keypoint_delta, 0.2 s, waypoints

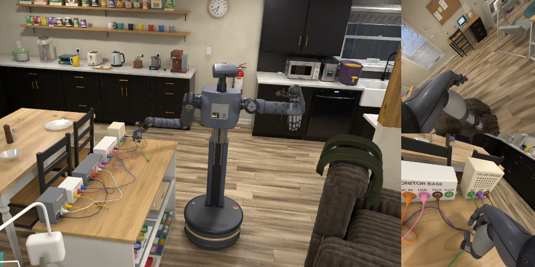R -480 1121 2228, -14 95 -28, -72 9 68, 8, tips 17 31 106, 18 63 108, 6 44 74, -10 40 66, -22 39 60. L 581 726 1754, 0 100 0, 12 0 99, 96, tips 15 12 123, 21 -106 124, 4 -106 125, -13 -107 122, -28 -104 102. Base. Camera 1198, 2 42 91, 100 -4 0

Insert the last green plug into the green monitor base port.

R510501479529499495512501487t500499501i500500500m500500500r500501500l500500500 L500500500 B500500500
